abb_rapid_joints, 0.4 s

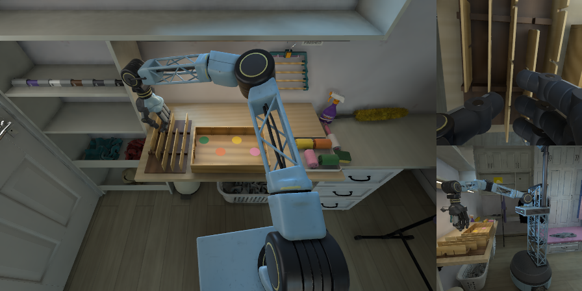R joints 5 69 71 78 114 -83 -15, 738 379 184, -2 -10 -99, -14 -99 10, 11, tips 0 -19 176, 30 16 178, 0 16 178, -30 16 178. Torso joints 589. Base. Camera 15 193 884, 62 -9 -78, -14 -99 0
MoveAbsJ [4.6,69.3,71.4,78.1,113.7,-83.2,-14.6], vmax, fine, tool0;
g_MoveTo 11.3;
Set_thumb [0.0,-18.6,175.7];
Set_index [30.3,16.0,177.7];
Set_middle [0.0,16.0,177.7];
Set_ring [-30.3,16.0,177.7];
Set_torso [589.0];
Set_base [0.0,0.0,0.0];

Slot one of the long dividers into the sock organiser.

MoveAbsJ [5.1,70.5,70.3,79.2,112.4,-81.3,-14.2], vmax, fine, tool0;
g_MoveTo 11.8;
Set_thumb [0.0,-18.4,175.7];
Set_index [30.3,16.4,177.9];
Set_middle [0.0,16.4,177.9];
Set_ring [-30.3,16.4,177.9];
